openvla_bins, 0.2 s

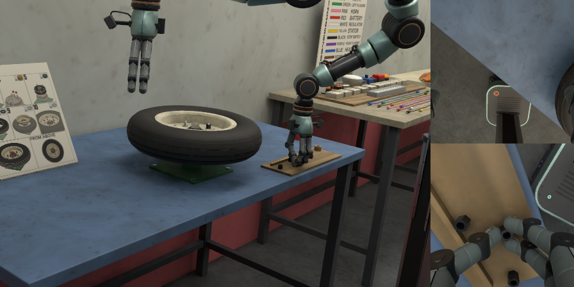R 248 53 1759, -9 96 27, 50 28 -82, 1, tips 0 -9 144, 12 10 146, -12 8 146. L -157 -136 1221, -9 96 27, -1 -27 96, 126, tips 0 75 145, 12 -74 147, -12 -74 147. Base. Camera 528, 9 -96 -27

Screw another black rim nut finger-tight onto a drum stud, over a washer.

128 124 127 128 128 128 0 128 128 128 128 128 128 128 128 128 128 128 128 128 128 128 255 128 128 128 128 128 128 128 128 128 128 128 128
